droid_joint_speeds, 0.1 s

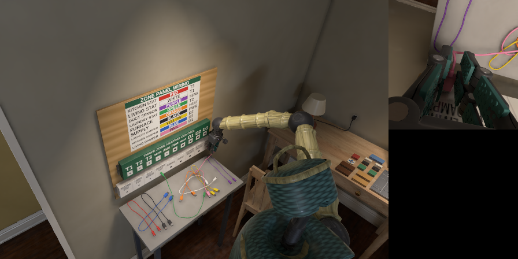R joints 112 24 45 79 -65 -53 21, 915 -149 137, 15 4 -99, -36 93 -2, 15. Torso joints 676. Camera -235 454 1332, 72 -29 -63, -34 -94 5

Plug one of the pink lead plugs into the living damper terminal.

[0.00, -0.01, -0.01, -0.02, -0.02, 0.04, 0.01, 0.94, 0.000]
